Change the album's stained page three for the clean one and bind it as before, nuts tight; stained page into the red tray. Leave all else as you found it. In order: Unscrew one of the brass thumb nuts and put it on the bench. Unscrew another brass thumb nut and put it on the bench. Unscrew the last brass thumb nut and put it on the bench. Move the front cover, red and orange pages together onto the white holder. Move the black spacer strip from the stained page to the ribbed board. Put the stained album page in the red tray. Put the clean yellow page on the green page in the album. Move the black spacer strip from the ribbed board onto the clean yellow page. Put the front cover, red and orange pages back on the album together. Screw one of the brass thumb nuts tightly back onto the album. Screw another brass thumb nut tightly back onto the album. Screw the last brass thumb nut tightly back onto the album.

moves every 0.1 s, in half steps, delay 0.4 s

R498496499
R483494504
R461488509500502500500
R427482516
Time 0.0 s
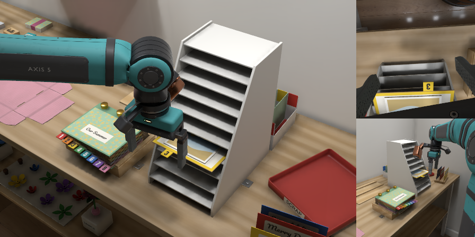C538 R485676441500600500411500545110

R398474523500504500500
R376472529500506500500
R366468531500506500500
R363468534500506500500
R364468532500506500500
R363468534502506501500
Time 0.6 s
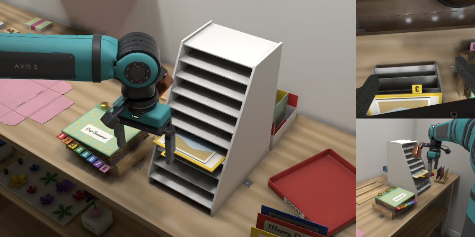C538 R477674443500600500411500546110

R363468534502508501500
R364472541502508501500
R368476552500508500500
R388490571500508500500
R417508595502508501500
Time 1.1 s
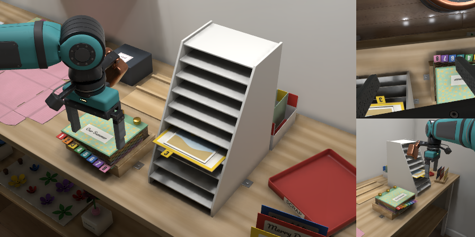C538 R448668451500600500414501550110

R461528610502508501500
R504544617501508503500
R537552614501508503500
R558558608
R559552589502504501500
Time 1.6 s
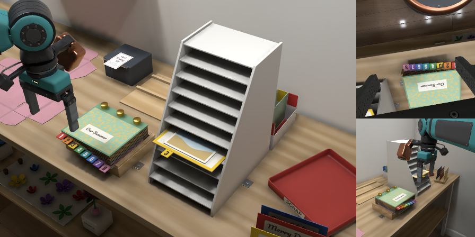C538 R426666464501600499417501555110

R549540567
R532524542503502499500
hold
hold
hold
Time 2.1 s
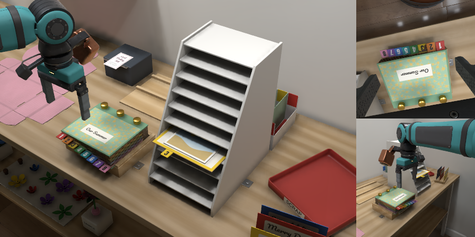C538 R433676485500600499419500559110

hold
hold
hold
hold
R499496497
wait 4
R498498499
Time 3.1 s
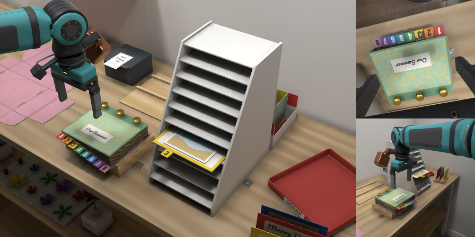C538 R436678489500600500419500559110

R497498501
R498498504 B499499500
R498498504 B498499500
R499498506 B496498500
R499498508 B496498500
R498498510 B495497500
R497498512 B495497500
R496498514 B494497500
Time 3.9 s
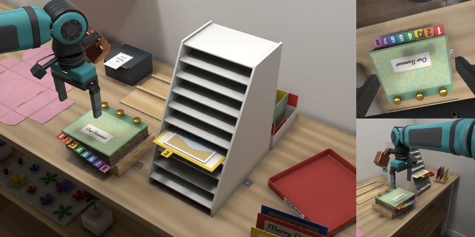C538 R436678489500600500419500559110

R497498516 B494496500
R498498519 B493496500
R499498522 B492495500
R497498523 B492495500
R496498524 B491494500
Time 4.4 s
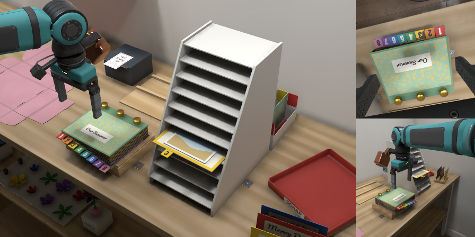C538 R436678488500600500419500559110

R497500527 B490494500
R497498527 B489494500
R494496530 B489494500
R491496531 B488494500
R492496534 B488493500
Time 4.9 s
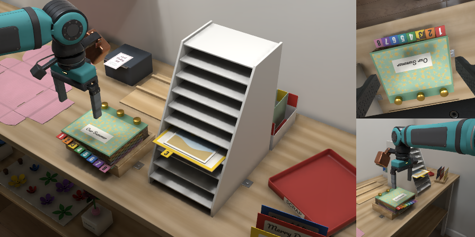C538 R436678488500600500419500559110

R492498534 B487493500
R493498536 B487492500
R495500537 B486492500
R494498539 B486492500
R493498541 B486492500
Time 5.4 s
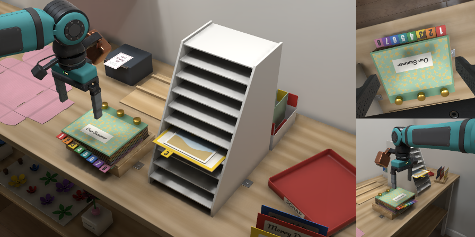C538 R436678488500600500419500559110

R493498541 B486492500
R493498541 B485491500
R492498543 B485491500
R492498543 B484491500
R493500545 B485491500
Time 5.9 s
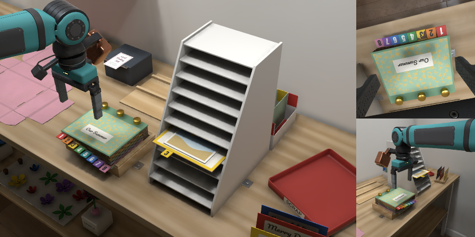C538 R437678488500600500419500559110

R493500545 B484490500
R493500545 B485490500
R493500547 B484490500
R495500548 B484491500
R495500548 B483490500
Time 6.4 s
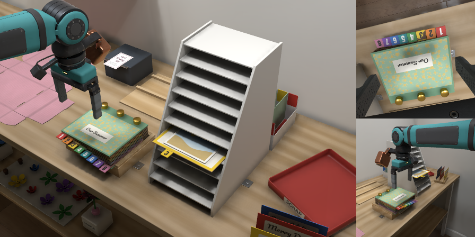C538 R436678488500600500419500559110

R495498548 B483490500
R495500546 B484490500
R495502548 B484491500
R495500548 B484491500
R493500547 B483490500
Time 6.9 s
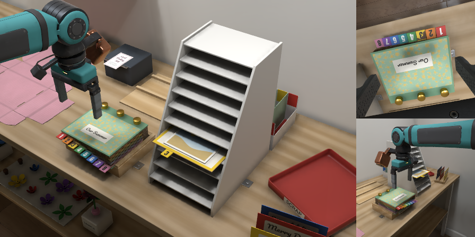C538 R436677488500600500419500559110

R493500545 B483490500
R493500545 B484490500
R495498546 B484491500
R496500549 B484491499
R497502547 B484492499
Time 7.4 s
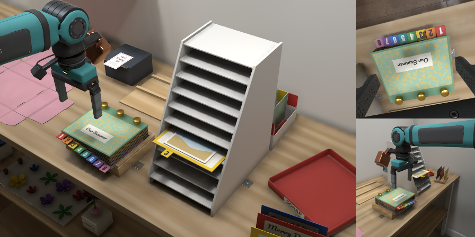C538 R436678488500600500419500559110

R496500544 B485492500
R496500544 B485492500
R497500542 B486491500
R495498541 B486491500
R496500540 B486491500
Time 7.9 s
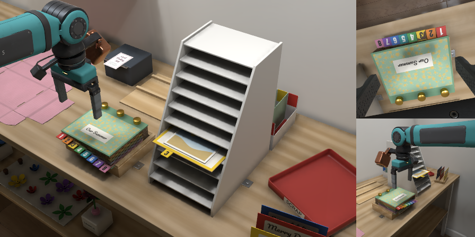C538 R436677488500600500419500559110

R496500540 B486492500
R497498538 B487493500
R498498539 B488493500
R499500537 B488493500
R498500534 B488493500
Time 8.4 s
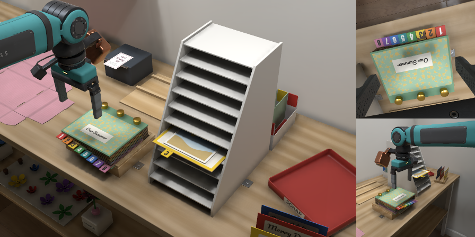C538 R436678488500600500419500559110

R495498531 B489493501
R496498529 B490493500
R497498527 B490494500
R498498525 B490495500
R496496524 B491495500
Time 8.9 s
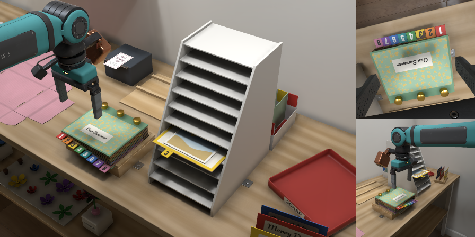C538 R436678488500600500419500559110

R497498523 B492495500
R498500521 B493495500
R498498519 B494496500
R497496516 B494497500
R498496514 B495497500
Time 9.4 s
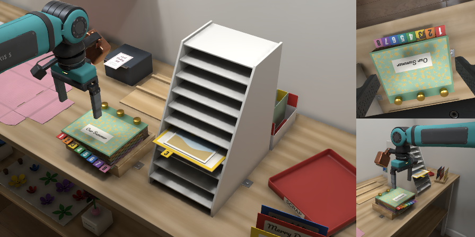C538 R436678488500600500419500559110

R497496512 B495497500
R498498510 B496497500
R499498508
R498498506 B498499500
hold
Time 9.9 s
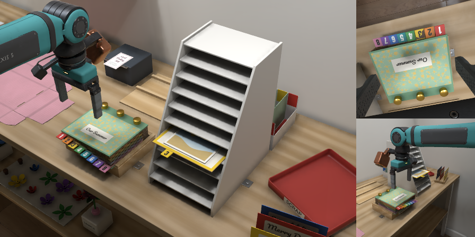C538 R436678489500600500419500559110

R499498502
hold
hold
R498498499
hold
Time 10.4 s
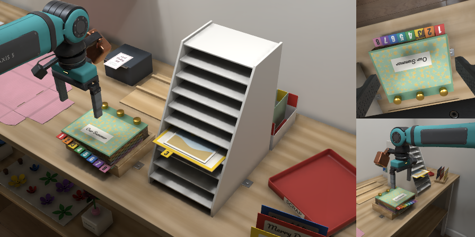C538 R436678489500600500419500559110

hold
R519508506
R542518514
R576536526
R596546535500500500460
R611554540500498500460
R615558541500498500460
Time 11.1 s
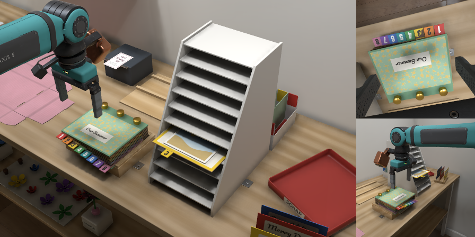C538 R437678489500600500419500559110

R613560540500498500460
R604564537501500498467
R574562526
R542556514
R515538505
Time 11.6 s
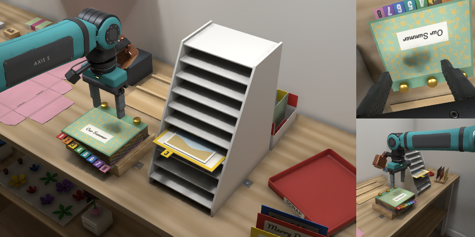C538 R455687496500600500419500559064

hold
R498506499500498500500
hold
hold
hold
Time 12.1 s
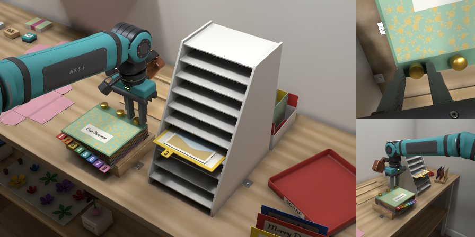C538 R469699501500600500419500559031

R498496499500454500469
R498496499500408500500
R498496499500368500500
R498496499500352500500
R498496499500348500500
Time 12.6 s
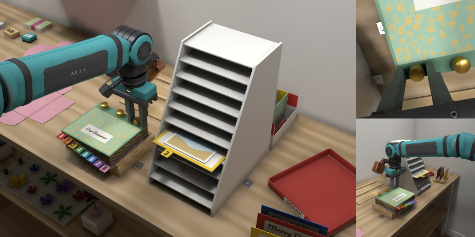C538 R469700501500600500417500555024

R498496499500348500500
R498496499500348500500
R498496499500348500500
R498496499500348500500
R498496499500348500500
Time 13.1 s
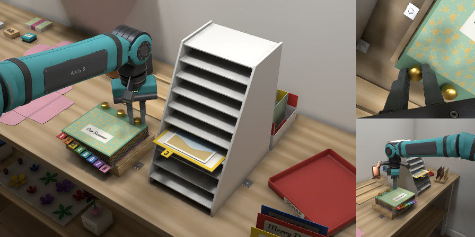C538 R469700501500600500407500464019

R498496499500348500500
R498496499500348500500
R498496499500348500500
R498496499500364500500
R498496499500440500500
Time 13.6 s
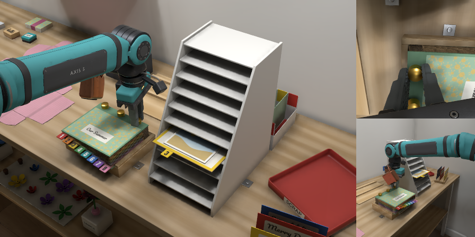C538 R469700501500600500485500401019

R498496499500532500510
R498496499500606500507
R498496499500640500500
R498498499500650500500
R498498499500652500500
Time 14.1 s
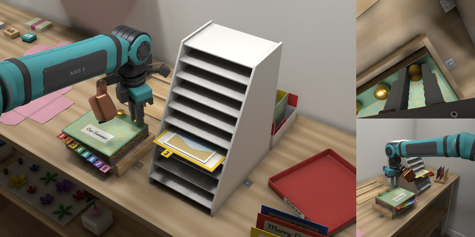C538 R469700501500600500554500416019

R498498499500652500500
R498498499500652500500
R498498499502652501500
R499498497501652498500
R499496497501652498500
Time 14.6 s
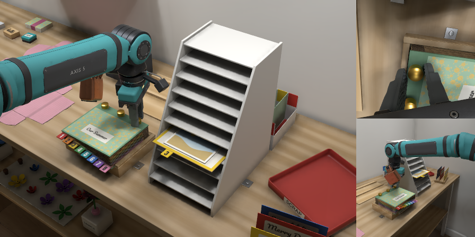C538 R469700501500600500454500411026

R498496499501636498500
R498496499500558500500
R496498498502468501474
R496498498500394500500
R496498498500360500500
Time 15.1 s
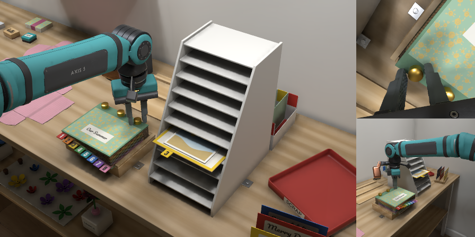C538 R469700501500600500400500494026

R498496499500350500500
R498496499500348500500
R498496499500348500500
R498496499500348500500
R498496499500348500500
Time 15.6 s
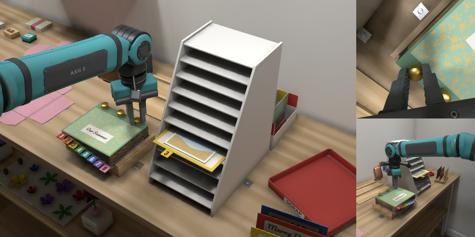C538 R469700501500600500416500445020

R498498499500348500500
R498496499500348500500
R498496499500364500500
R498496499500440500500
R498498499500532500510
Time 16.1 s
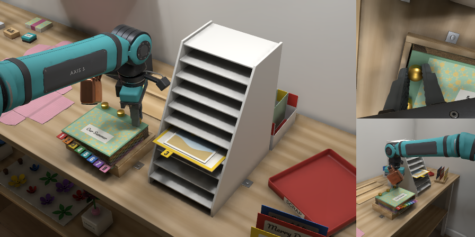C538 R469700501500600500495500400020

R498498499500606500506
R498498499500640500500
R498496499500650500500
R498496499500652500500
R498496499500652500500
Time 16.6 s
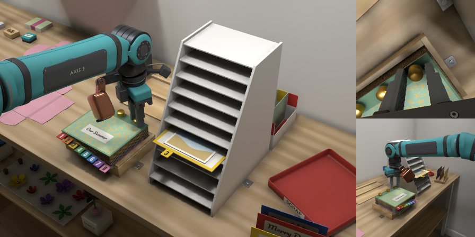C538 R469700501500600500543500410030

R498498499500652500500
R498498499501652498500
R499498497501652498500
R497498497501652498500
R497496497503644499500
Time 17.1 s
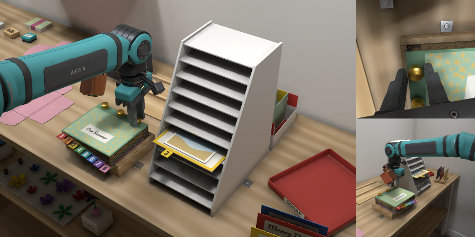C538 R469700502500600499446500416026

R498496499502606501500
hold
R498498499500522500500
R498498499
hold
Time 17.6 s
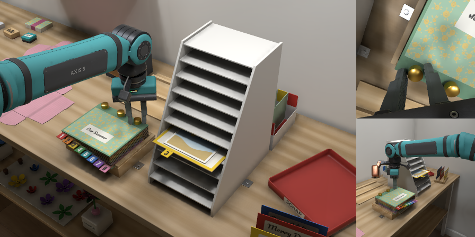C538 R469700501500600500401500511026

hold
R498498499500454500474
R498498499500408500500
R498498499500366500500
R498498499500352500500
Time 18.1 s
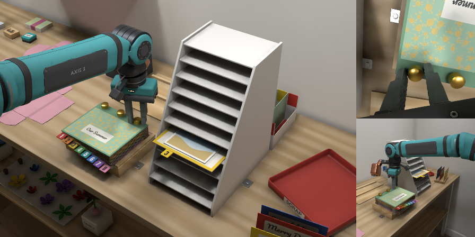C538 R469700501500600500402500520026

R498498499500348500500
R498498499500348500500
R498498499500348500500
R498498499500348500500
R498498499500348500500
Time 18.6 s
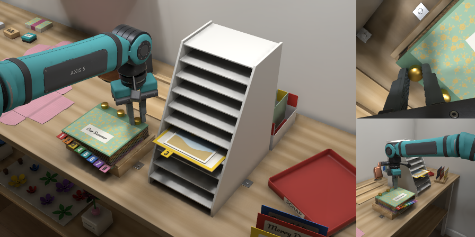C538 R469700501500600500411500454020

R498498499500348500500
R498498499500348500500
R498498499500364500500
R498498499500440500500
R498498499500532500510
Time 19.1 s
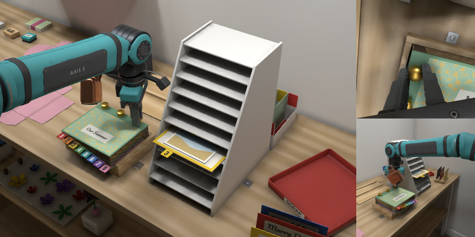C538 R469700501500600500506500400020

R498498499500606500506
R498496499500640500500
R498496499500650500500
R498496499500652500500
R498498499502652501500
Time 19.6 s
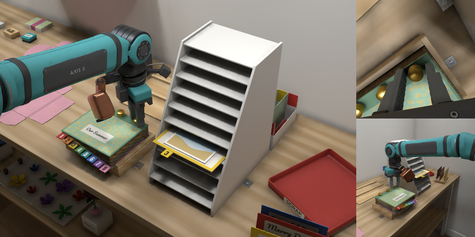C538 R469700501500600500543500410030

R498498499502652501500
R497498497501652498500
R497496497500652500500
R496496498500652500500
R498496499500636500500
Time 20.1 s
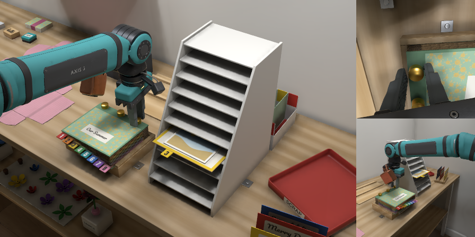C538 R469700502500600500446500416026

R498498499501560498500
R498498499501468498474
R498498499501394498500
R498496499500360500500
R498496499500350500500
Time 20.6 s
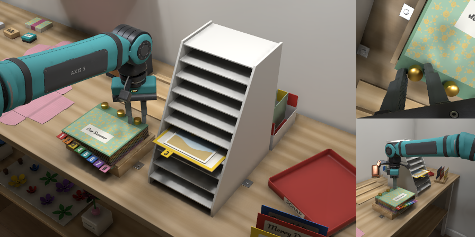C538 R469700501500600500400500505026

R498496499500348500500
R498496499500348500500
R498496499500348500500
R498496499500348500500
R498496499500348500500
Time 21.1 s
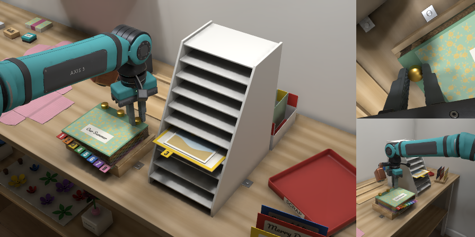C538 R469700501500600500430500429020

R498496499500348500500
R498496499500364500500
R498496499500440500500
R498496499500532500510
R498496499500606500506
